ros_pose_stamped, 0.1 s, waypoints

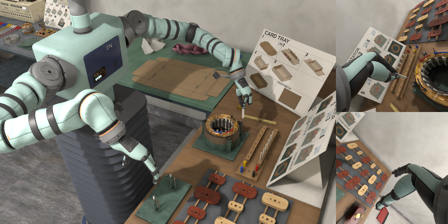R 457 -324 1166, 0 0 -100, 100 0 0, 81, tips 13 -10 103, 18 89 104, 3 90 105. L 514 285 977, 7 -2 -100, -86 50 -7, 0, tips 12 -31 105, 14 -42 105, 5 -37 60. Base. Camera 835 -728 1765, -45 65 -61, 85 52 -7
right_pose: {position: {x: 0.4572, y: -0.3238, z: 1.1658}, orientation: {x: -0.707, y: -0.707, z: 0.000, w: 0.002}}
right_gripper: {position: 0.0806}
right_thumb: {thumb_x: 0.0126, thumb_y: -0.0104, thumb_z: 0.1033}
right_index: {index_x: 0.0178, index_y: 0.0890, index_z: 0.1043}
right_middle: {middle_x: 0.0034, middle_y: 0.0896, middle_z: 0.1053}
left_pose: {position: {x: 0.5143, y: 0.2853, z: 0.9773}, orientation: {x: -0.500, y: 0.865, z: -0.025, w: 0.024}}
left_gripper: {position: 0.0000}
left_thumb: {thumb_x: 0.0123, thumb_y: -0.0311, thumb_z: 0.1052}
left_index: {index_x: 0.0142, index_y: -0.0418, index_z: 0.1050}
left_middle: {middle_x: 0.0052, middle_y: -0.0368, middle_z: 0.0598}
base: {forward: 0.0000, left: 0.0000, turn_left: 0.000}

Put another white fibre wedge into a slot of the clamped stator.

right_pose: {position: {x: 0.4572, y: -0.3239, z: 1.1658}, orientation: {x: -0.707, y: -0.707, z: 0.000, w: 0.001}}
right_thumb: {thumb_x: 0.0126, thumb_y: -0.0103, thumb_z: 0.1033}
left_pose: {position: {x: 0.4426, y: 0.2643, z: 0.9647}, orientation: {x: -0.306, y: 0.952, z: -0.030, w: 0.010}}
left_thumb: {thumb_x: 0.0128, thumb_y: -0.0362, thumb_z: 0.1047}
left_index: {index_x: 0.0143, index_y: -0.0413, index_z: 0.1049}
left_middle: {middle_x: 0.0052, middle_y: -0.0368, middle_z: 0.0606}
base: {forward: 0.0001, left: -0.0001, turn_left: 0.000}
